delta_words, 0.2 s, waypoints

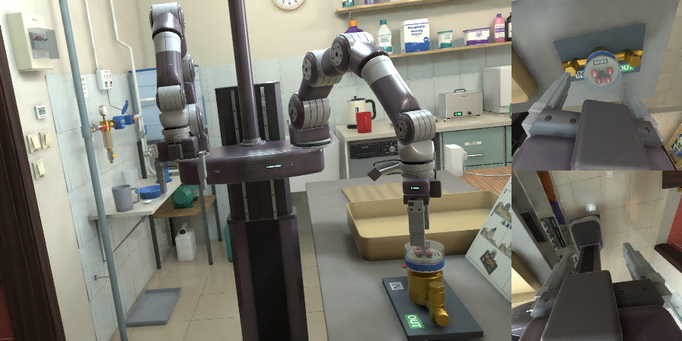R -216 262 1197, 0 100 0, -100 0 5, 94. L 310 364 969, 0 100 -1, -40 -1 -91, 93. Base. Camera 1394, -2 20 98, 99 11 0

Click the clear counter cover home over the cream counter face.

R away 1 tipaway 0 L left 18 up 14 away 48 tipaway 0 B500500500
